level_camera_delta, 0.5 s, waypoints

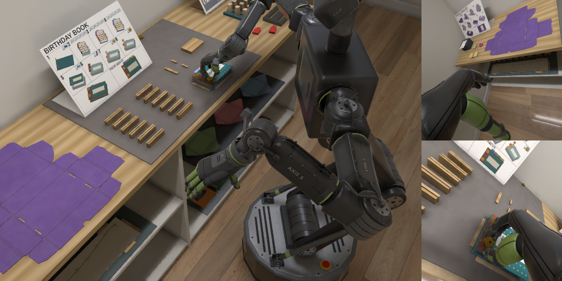R -22 1134 1424, -1 100 1, -83 -1 56, 16, tips 14 31 124, 24 62 125, 7 62 125, -10 41 58, -21 41 53. L -8 891 680, 0 100 0, 100 0 4, 96, tips 15 12 123, 21 -106 124, 4 -106 125, -13 -107 122, -28 -104 102. Base. Camera 1990, -1 73 69, 100 2 0

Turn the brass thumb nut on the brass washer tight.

R500500499499557500485t504520493i498490497m499490496r499502498l500501498 L500500500500500500500 B500500500
